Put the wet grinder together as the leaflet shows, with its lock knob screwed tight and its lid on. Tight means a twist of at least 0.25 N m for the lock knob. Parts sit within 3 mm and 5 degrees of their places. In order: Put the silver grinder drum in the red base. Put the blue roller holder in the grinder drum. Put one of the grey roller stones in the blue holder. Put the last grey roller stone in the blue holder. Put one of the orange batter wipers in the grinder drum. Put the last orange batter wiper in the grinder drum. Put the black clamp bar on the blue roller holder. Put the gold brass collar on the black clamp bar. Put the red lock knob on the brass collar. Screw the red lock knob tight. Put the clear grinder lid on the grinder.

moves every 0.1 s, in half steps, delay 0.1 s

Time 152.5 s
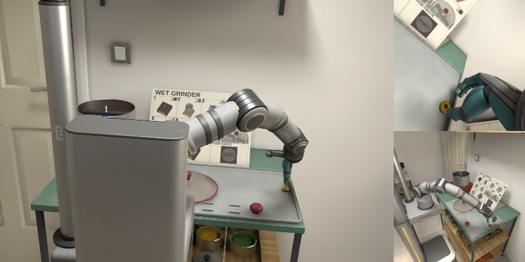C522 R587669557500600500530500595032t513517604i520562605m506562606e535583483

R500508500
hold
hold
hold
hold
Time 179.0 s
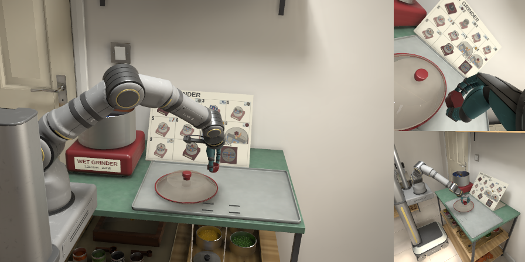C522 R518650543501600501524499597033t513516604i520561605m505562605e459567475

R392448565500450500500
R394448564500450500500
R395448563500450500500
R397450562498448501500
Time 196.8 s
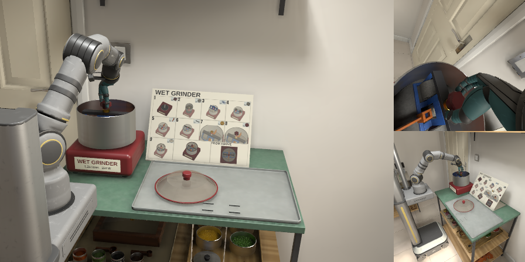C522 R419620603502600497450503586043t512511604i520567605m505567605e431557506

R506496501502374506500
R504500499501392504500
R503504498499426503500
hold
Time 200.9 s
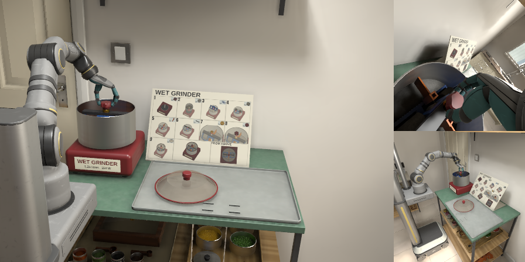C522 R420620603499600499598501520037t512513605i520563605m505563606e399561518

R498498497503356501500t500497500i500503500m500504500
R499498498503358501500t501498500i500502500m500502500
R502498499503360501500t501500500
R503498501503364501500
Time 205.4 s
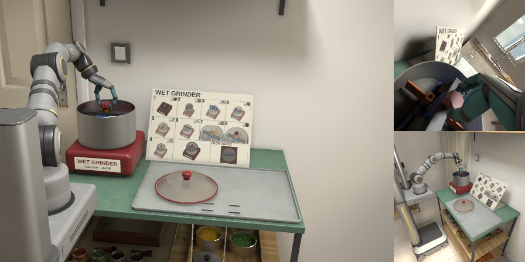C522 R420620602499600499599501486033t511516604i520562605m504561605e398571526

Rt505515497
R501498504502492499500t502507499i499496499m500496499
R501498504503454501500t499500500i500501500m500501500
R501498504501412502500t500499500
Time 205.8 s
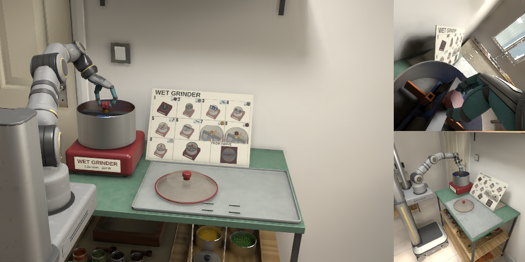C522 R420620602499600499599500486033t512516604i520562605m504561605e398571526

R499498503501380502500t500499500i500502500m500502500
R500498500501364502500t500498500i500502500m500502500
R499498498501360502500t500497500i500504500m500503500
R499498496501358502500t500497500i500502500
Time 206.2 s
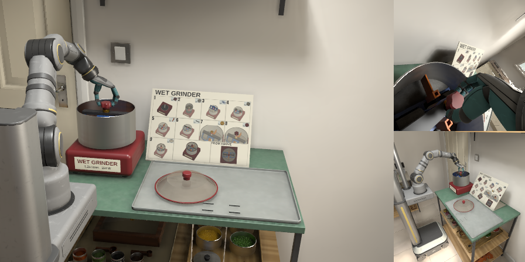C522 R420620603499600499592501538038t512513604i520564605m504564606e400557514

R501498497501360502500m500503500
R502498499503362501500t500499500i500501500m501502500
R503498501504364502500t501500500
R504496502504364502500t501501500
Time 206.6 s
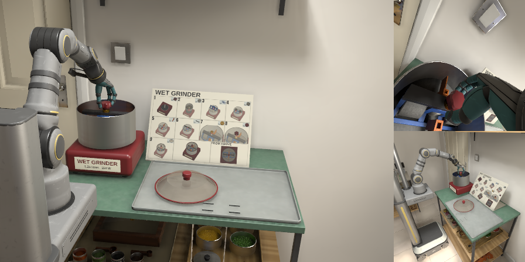C522 R419620602499600497531503595044t512511604i520566605m505567606e413550503

R505494504505362504500e622536511
R503492505505360504500
R503490505505358507500
R504490502503358508500
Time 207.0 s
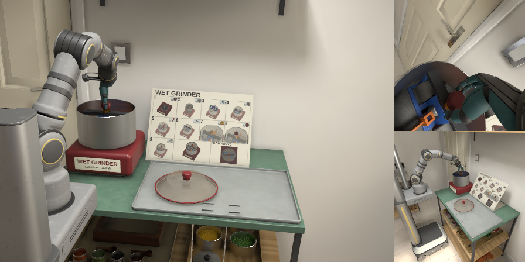C522 R419621602502600497458503591043t513511604i520567605m505567606e430556506

R506492501503364508500
R506496501502372506500
R504500499501392504500
R503504498499428503500
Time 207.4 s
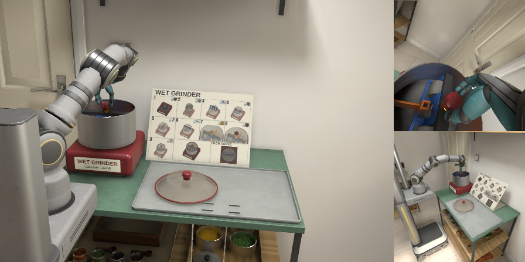C522 R419619603501600500412501547044t513511605i520567605m505567606e437569516

hold
hold
R502500496498496501500
hold
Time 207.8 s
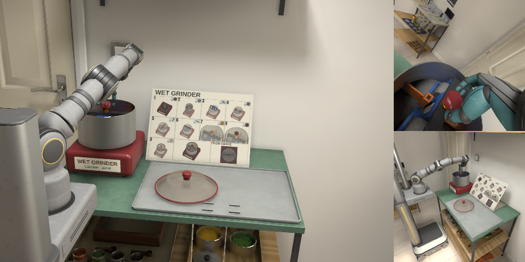C522 R419620603500600500402500517043t513511605i520567605m505567606e434580525

hold
R502500499t500505500i500496500m500495499
R502500499500502500500m500494499
R502500499500508500500t500505500i500495500
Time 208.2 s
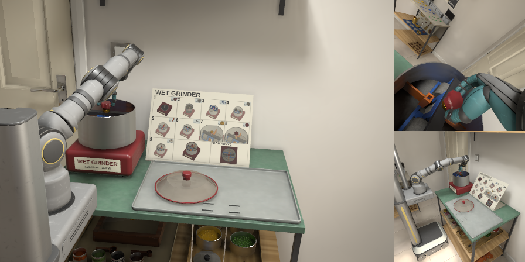C522 R420620603500600499401500517039t513513605i520565605m505565605e434580525

R500500500500518500500t500499500i500496500m500495500
R500498500500550500500t500500499i500501500m500501500
R500498500500586500500t501507499i500499500m500498500
R502498496499616498500t501515498i499496500m500496499
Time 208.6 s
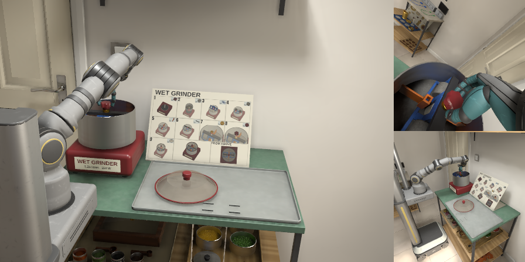C522 R419620603500600499405500531037t513513604i520563605m505562605e435576522

R501500494499632498500t501518497i499492499m500493498
R499502496500638500500t503516497
R498502497500640500500t504517497i499491498m500492498
R499502498500640500500t505517497
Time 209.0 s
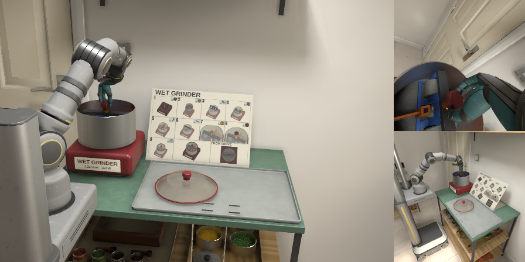C522 R420620603500600498447502585032t510516604i520562605m505561605e433559508

R499500498502638499500
R499500498502636499500t506517497
R497498499503634498500
R497498499503634498500
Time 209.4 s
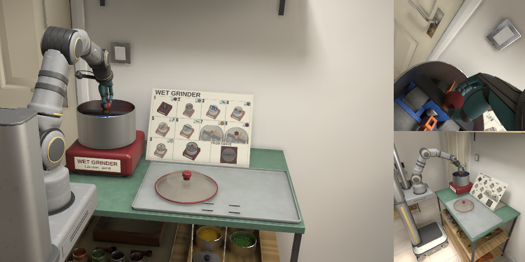C522 R420620602499600497519503598032t510517604i520562605m505561605e416550503

R497498502502638496500
R497498502501640494500
R498498504501642494500
R498498504501642494500
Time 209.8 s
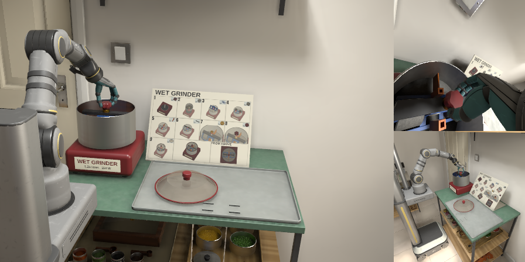C522 R420620602498600498581503559032t511517605i520562605m505560605e404552508

R498498504499640496500t506517496
R497500502499610496500
R497500502499568496500
hold
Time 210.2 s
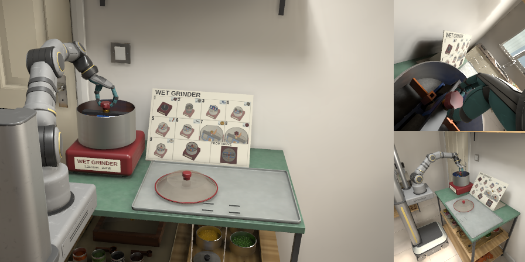C522 R420620602499600499600501494032t510516605i520561605m505560605e397566522

hold
R499498503500504500500
hold
hold
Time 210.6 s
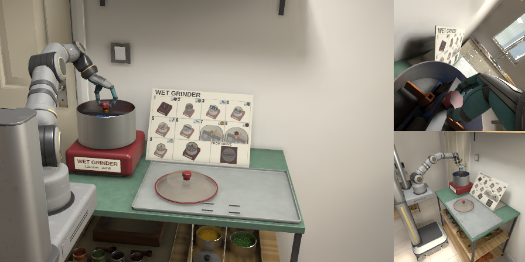C522 R420620602499600499599500485032t511516604i520561605m505560605e397571525

R499500506500498500500t506516497i499493499m500493498
R497500507500490500500t503507499i500497499m500497499
R498498508500454500500t500499500i500500499m500501500e506452467
R500498507500414500500i500501500
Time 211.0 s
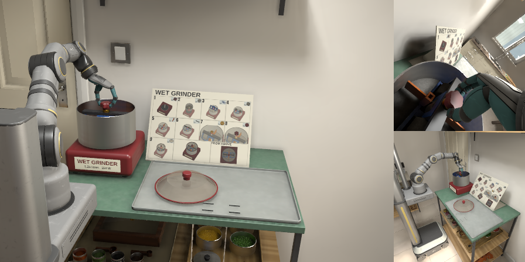C522 R420620602499600499600501491034t511515604i520562605m505561605e397569524

R499498506501380502500t500498500i500501500m500501500
R497500499501364502500t501499500i500503501m500501500
R498500497501358502500t500497500i500504500m500504500
R498498497503356501500t500498500m500505500
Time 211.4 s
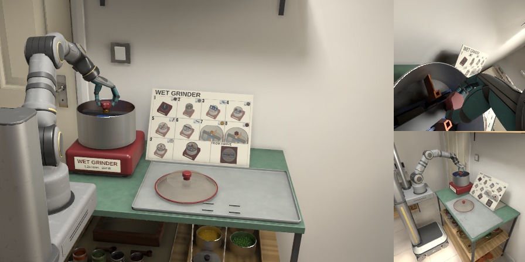C522 R420620603499600499588502547039t511512605i520564605m505563606e400557514

R498498497503358501500t501499500
R499498498503362501500
R502496499503364501500
R504496502503364501500
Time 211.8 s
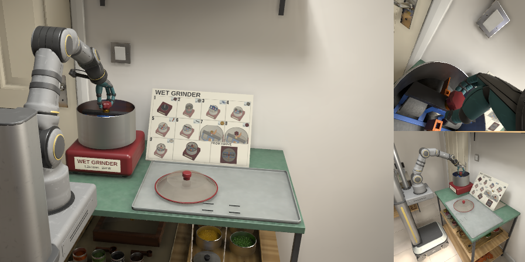C522 R419621602499600497531503595044t512511605i520567605m505568606e410549504

R505494504504362502500
R503492505505358504500
R503490505505356507500
R502490503503356508500
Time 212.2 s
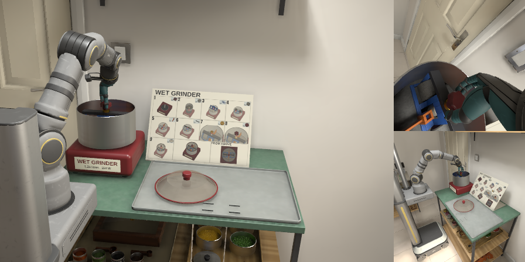C522 R419621602502600497458504591044t512511605i520567605m505568606e426553505

R504494502503364508500
R504496502502374506500
R504500499501392504500t500501500
R503502498499428503500
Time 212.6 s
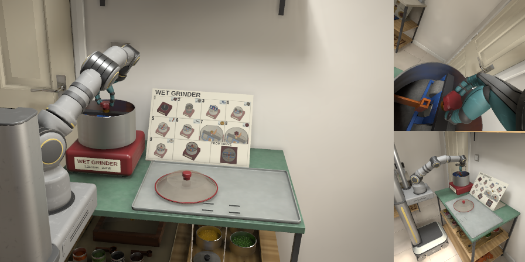C522 R419619603501600500408501540044t512511605i520567605m505568606e436569516

hold
R501502494498484501500
hold
hold
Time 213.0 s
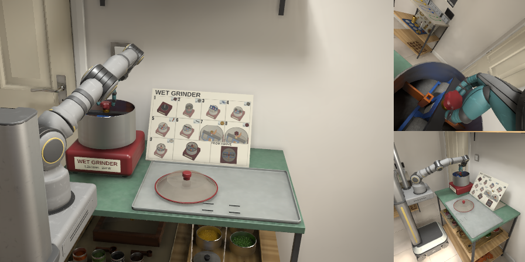C522 R419620603500600499401500517043t512512605i520567605m505568606e433579525

hold
R502500499500502500500t500504500i500497500m500496500
R503500498t500505500i500496501m500495500
R503500498500508500500t500505500i500496501m500495500
R502500499500518500500t500499500i500495500m501495500
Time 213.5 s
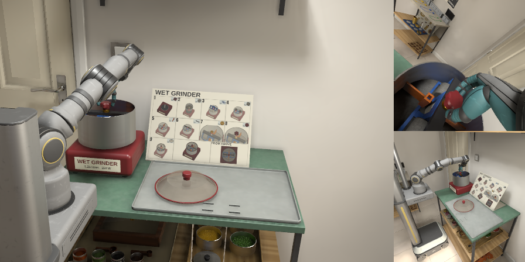C522 R420620603500600499401500517038t512514605i520565605m505565606e433580525

R500500500500550500500t500499500m501495500
R500498500500586500500t501502499i500497499m500499499
R502498499500616500500t501511498i500496499m500498498e507388401
R502500496500632500500t502518497i500494499m499495498
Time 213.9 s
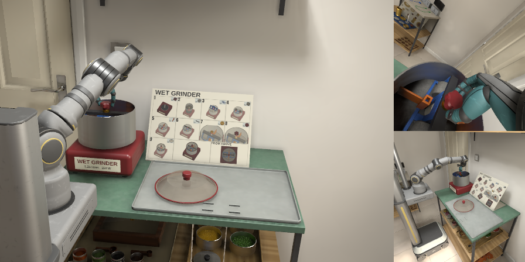C522 R419620603500600499407500537036t512513605i520561605m506561606e436572519

R501500497500640500500t503519496i499492498m500494498
R501500497499642498500m500493499
R499500498502640499500t505517497
R499500498502636499500i499492499
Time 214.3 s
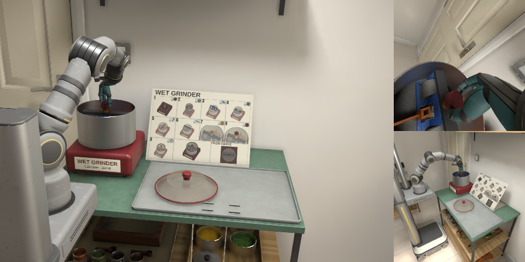C522 R420620603500600498456502590033t510516604i520561605m505561605e430555506

R499498498502634499500m499493498
R497498499502634499500
R497498499503636498500
R497498502502640496500
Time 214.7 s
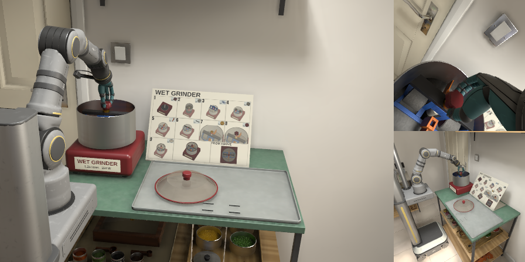C522 R420620602499600497527503596033t511516604i520562605m505561605e412549503

R497498502503642493500
R498498504501642494500
R498498504501642494500
R498498504499640496500
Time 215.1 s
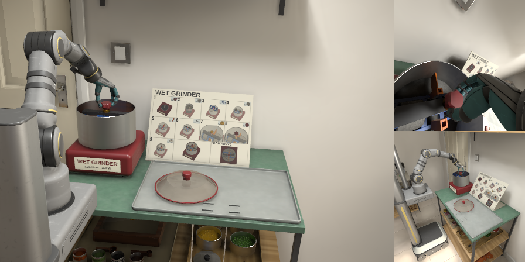C522 R420620602498600498586503551033t511516604i520562605m505561605e401555511

R497498502499610496500t506517496
R497498502501568497500
R498498501501532497500
hold
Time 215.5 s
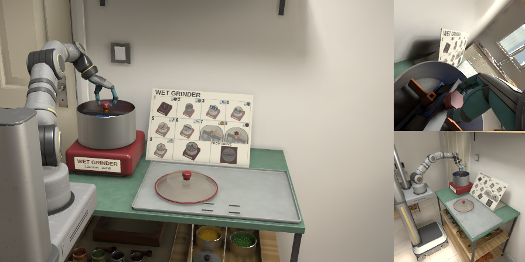C522 R420620602499600499600501490033t511516604i520561606m504561605e397569524

hold
hold
R501498504t505515497
R499498506500490500500t502507499i500496499m500497499
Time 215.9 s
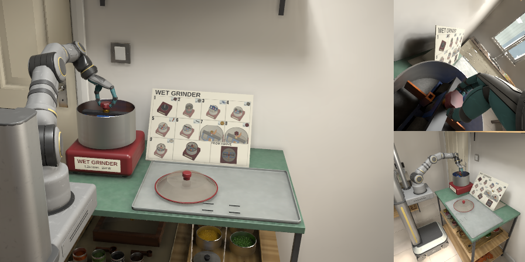C522 R420620602500600499599500485033t512516604i520562606m504561605e397571525

R500498507501454502500t500499500i500501500m500501500
R500498507501412502500e514414432
R499498503501380502500t500499500i500502500m500502500
R499498498501364502500t501498500i500503500m500502500
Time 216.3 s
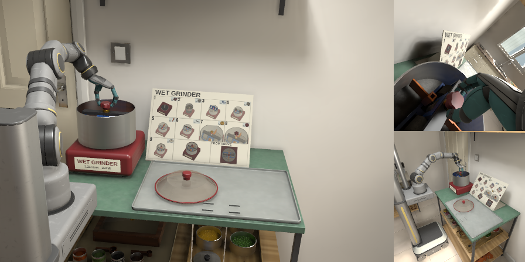C522 R420620603499600499600501504036t511514604i520563606m504563605e397566522

R498498497501360502500t500497500i500504500m500504500
R499498496501358502500t500497500
R501498497501360502500i500503500
R501498497503360501500t501500500i500501500m501501500
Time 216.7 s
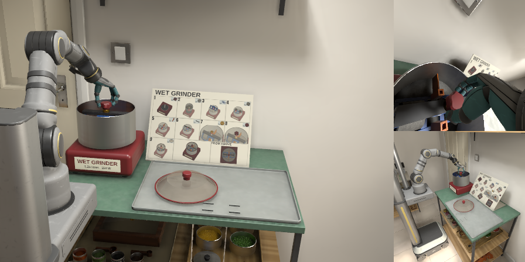C522 R419620603499600498571502570043t512511605i520566606m504566605e404552508

R503498501503362501500
R504496502504364502500
R505494504505364504500t500501500
R503492505506360505500
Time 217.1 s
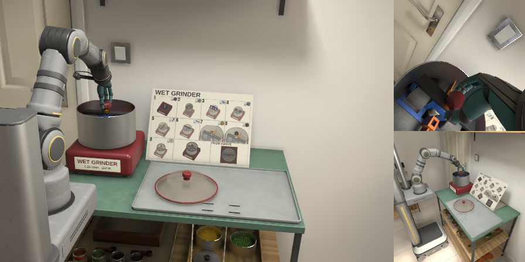C522 R419621602501600496504504600044t513511605i520567606m505567605e417550503

R503490505505358507500
R502492503505356507500
R504494502503364508500
R506498501502374506500
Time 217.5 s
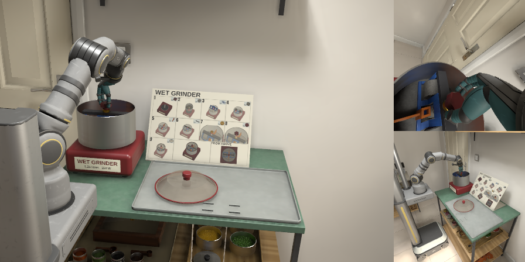C522 R419620603502600498434502575043t513511605i520567606m505567605e433560509

R504500499501392504500
R503504498499428503500
hold
hold
